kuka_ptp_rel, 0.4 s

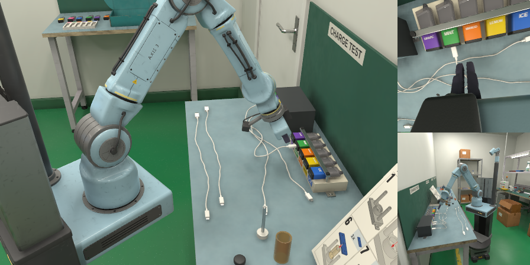R joints 6 34 -17 119 31 2 -13, 547 -196 897, 37 -28 -89, -60 -80 0, 6. Torso joints 505. Base. Camera -250 -754 1525, 53 65 -54, 76 -65 -3

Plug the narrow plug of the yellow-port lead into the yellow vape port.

PTP_REL {A1 20.03, A2 -0.16, A3 13.69, A4 3.84, A5 -4.35, A6 -8.08, A7 -2.61}
GRIP(7.8)
